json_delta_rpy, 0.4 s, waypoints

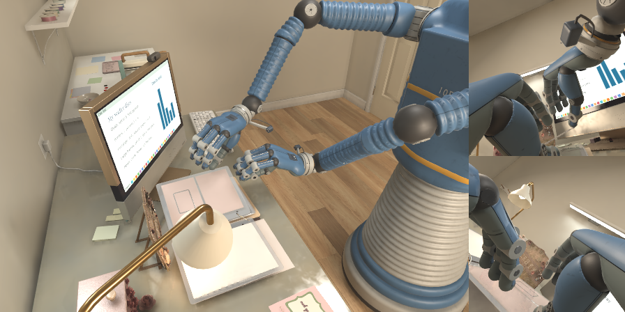R 949 -205 137, 64 25 -73, 52 56 65, 60, tips 26 32 199, 37 118 200, 7 118 200, -22 119 194. L 827 -171 86, 89 -17 -43, -45 -22 -86, 46, tips 26 -39 198, 37 -111 200, 7 -111 200, -22 -112 194. Camera 1159 733 815, -26 -79 -56, -94 33 -3

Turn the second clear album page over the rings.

{"right": {"position": {"x": -0.3, "y": 2.3, "z": 5.0}, "rotation": {"roll": -1.1, "pitch": 0.3, "yaw": 0.4}, "thumb": {"thumb_x": 0.2, "thumb_y": 0.8, "thumb_z": -1.0}, "index": {"index_x": 0.0, "index_y": 0.5, "index_z": -0.2}, "middle": {"middle_x": 0.0, "middle_y": 0.3, "middle_z": 0.5}, "ring": {"ring_x": 0.0, "ring_y": -0.1, "ring_z": 0.0}}, "left": {"position": {"x": 2.0, "y": -0.8, "z": 0.0}, "rotation": {"roll": -0.1, "pitch": -0.1, "yaw": -0.6}, "thumb": {"thumb_x": 0.4, "thumb_y": -0.4, "thumb_z": -0.2}, "index": {"index_x": 0.0, "index_y": 0.1, "index_z": 0.2}, "middle": {"middle_x": 0.0, "middle_y": 0.1, "middle_z": 0.0}, "ring": {"ring_x": 0.0, "ring_y": 0.6, "ring_z": -0.1}}}
